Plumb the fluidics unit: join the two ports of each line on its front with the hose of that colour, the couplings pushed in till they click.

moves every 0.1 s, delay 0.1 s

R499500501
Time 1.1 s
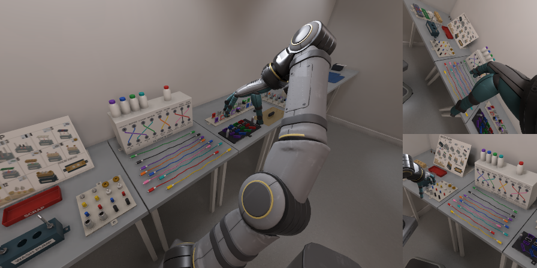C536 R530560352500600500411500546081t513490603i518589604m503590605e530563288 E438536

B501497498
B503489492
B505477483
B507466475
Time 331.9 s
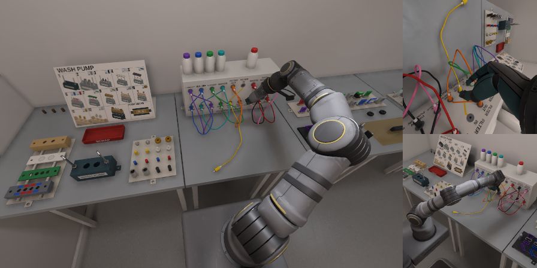C551 R558624399509578561409532473011t513523605i513556606m505537562e573571303 E490551

R486504479485518500500
R486505479485518500500
R486505480485518500500
R486505480485517501500
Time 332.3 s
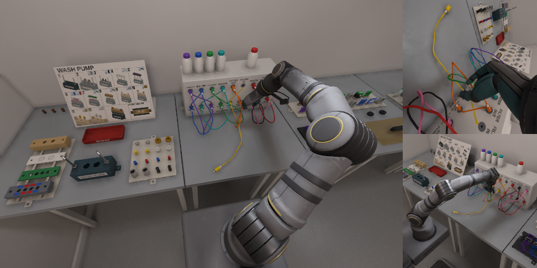C551 R554625391521588544405529488011t513523605i513556606m505537562e568564300 E490551

R487504480485517502500
R487505479485517503500
R488506480485518503500
R488508480485518504500
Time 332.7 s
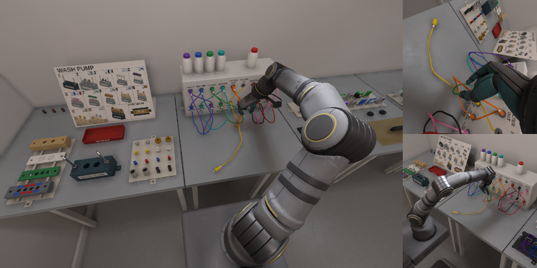C551 R549627383526594522404526503011t513523605i513556606m505537562e563560299 E490551

R488509481485517504500
R489512481485517505500
R489513482485517506500
R490514482485517507500
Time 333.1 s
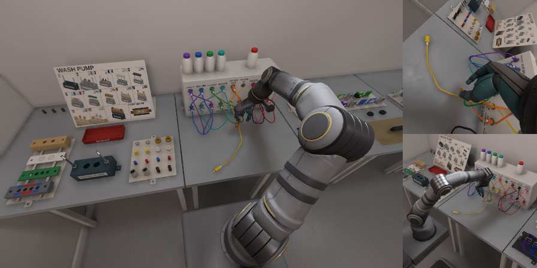C551 R545631376524597500405523519011t513523605i513556606m505537562e561559298 E490551

R490514482486517507500
R490514481486517507500
R490514481486517508500
R490514482487517509500
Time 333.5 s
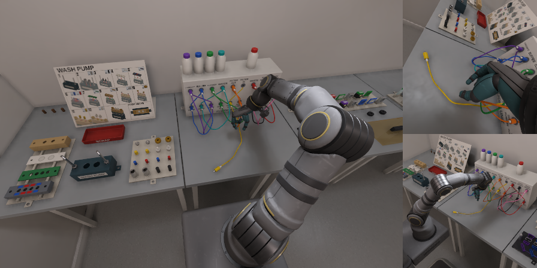C551 R541636368513597479408520534011t513523605i513556606m505537562e561559298 E490551

R490514482487517509500
R491515481487517510500
R491515480487516510500
R491515480488516511500e512504495
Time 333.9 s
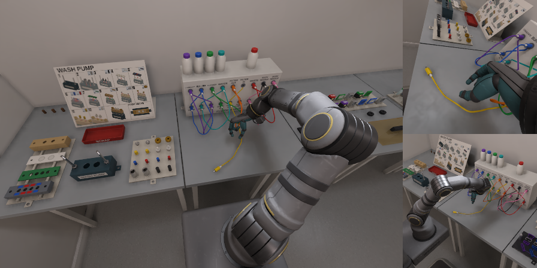C551 R538641361497593463415517550011t513523605i513556606m505537562e562560298 E490551

R491515480489516512500
R491515480489517512500
R491515479489517513500
R490515479490516513500
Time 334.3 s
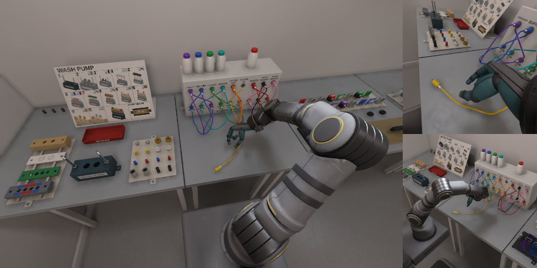C551 R534646354476585453424514564011t513523605i513556606m505537562e566561296 E490551

R491516480491516513500
R492516481491516514500
R493517483491516514500
R495518487492515514500
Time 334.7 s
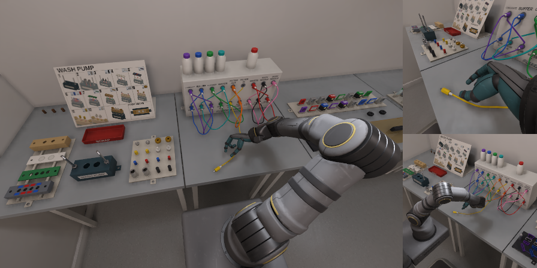C551 R530651347454574451436510576011t513523605i513556606m505537562e571563294 E490551

R497519491494514513500
R498518494495511511500
R498515496497508508500
R497511497498505505500
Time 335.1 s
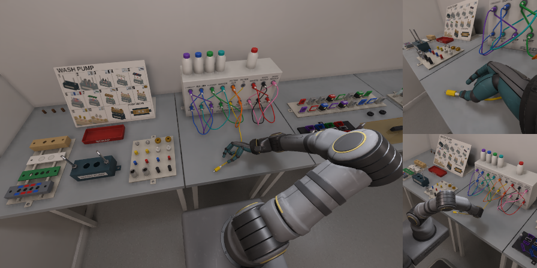C551 R528657343436562454447508585011t513523605i513556606m505537562e579569292 E490551

R497508498
R497505499
R498503499
R499502500
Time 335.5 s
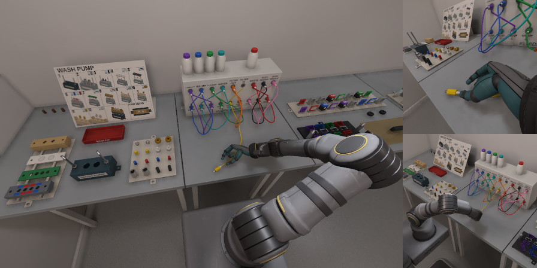C551 R527660343433559456450507586011t513523605i513556606m505537562e581572293 E490551

hold
hold
hold
R497501498
R494502495500499500500
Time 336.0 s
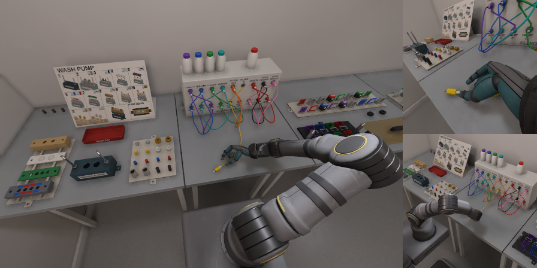C551 R527660343433559456450507586011t513523605i513556606m505537562e582573293 E490551

R490506492
R488509490500498500500
R490512491
R492512494
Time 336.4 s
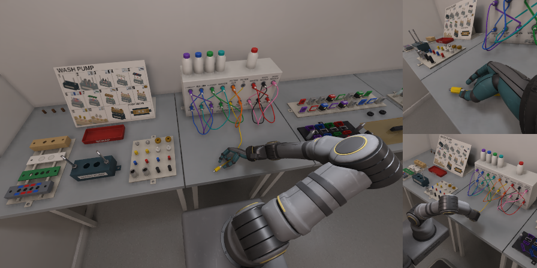C551 R524663340433559455448507585011t513523605i513556606m505537562e582573293 E490551

R496510497
R498507499
hold
hold
